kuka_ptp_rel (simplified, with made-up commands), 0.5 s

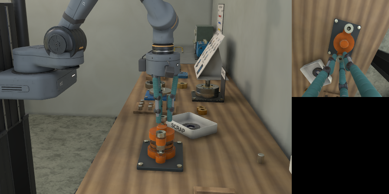R joints 26 -18 24 122 -10 39 -166, 509 -116 961, 1 0 -100, -54 -84 0, 26. Torso joints 803. Base. Camera 549 -1053 1295, -9 96 -28, 100 10 0

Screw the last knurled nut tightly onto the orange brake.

PTP_REL {A1 0.12, A2 -0.21, A3 1.26, A4 0.18, A5 0.46, A6 -1.61, A7 -0.64}
GRIP(1.4)
